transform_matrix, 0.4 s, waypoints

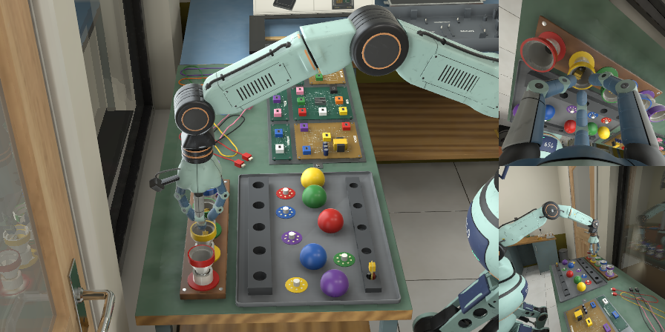R 629 69 114, 0 0 -100, 0 -100 0, 23, tips 0 -18 146, 18 10 146, -17 10 146. Base. Camera 504 1289 1061, 2 -83 -56, -100 0 -3
matrix: 1.000 -0.005 0.005 0.629 -0.004 -1.000 -0.003 0.069 0.005 0.002 -1.000 0.114; gripper: 0.023; thumb: 0.000 -0.018 0.146; index: 0.018 0.010 0.146; middle: -0.017 0.010 0.146
base: 0.000 0.000 0.000

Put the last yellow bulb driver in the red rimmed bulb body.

matrix: 1.000 -0.004 0.003 0.483 -0.004 -1.000 -0.003 0.104 0.003 0.003 -1.000 0.124; gripper: 0.036; thumb: 0.000 -0.026 0.146; index: 0.023 0.013 0.146; middle: -0.023 0.013 0.146
